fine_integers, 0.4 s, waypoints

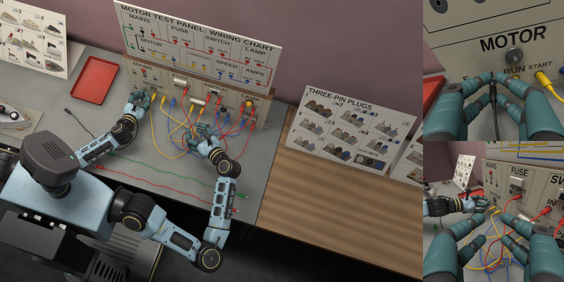R 448 -286 211, 55 78 -29, 82 -57 0, 22, tips 18 -19 131, 19 19 131, -19 20 131, -19 -20 131. L 591 -5 67, 96 3 -28, -4 -98 -21, 3, tips 19 10 131, 19 -9 131, -19 -11 131, -19 11 132. Base. Camera -168 -526 1682, 38 10 -92, 32 -95 2
44803,-28556,21087,-19181,-9972,-14189,2173,1850,-1905,13085,1857,1888,13082,-1857,1952,13097,-1857,-1950,13098,59055,-499,6680,-23861,2347,-17904,320,1862,994,13116,1857,-946,13091,-1857,-1102,13146,-1857,1141,13157,0,0,0

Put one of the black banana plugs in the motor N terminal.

44836,-28554,21068,-19182,-9967,-14185,2176,1851,-2002,13082,1857,1925,13092,-1857,1989,13106,-1857,-1987,13107,60151,-496,6803,-23820,2344,-17961,318,1863,990,13113,1857,-955,13078,-1857,1698,11545,-1857,-1662,11557,8,2,0
